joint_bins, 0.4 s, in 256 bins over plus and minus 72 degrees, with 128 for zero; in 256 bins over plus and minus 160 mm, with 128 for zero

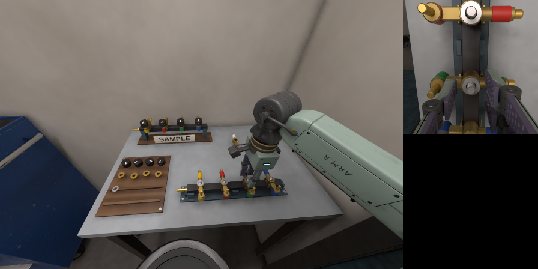R joints 119 102 -63 130 -62 102 -60, 427 -248 80, 0 1 -100, 97 -23 0, 32. Torso joints 585. Base. Camera 237 -26 467, 73 -23 -64, -30 -95 0

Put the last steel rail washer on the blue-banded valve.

127 138 133 126 139 125 130 69 128 128 128 128
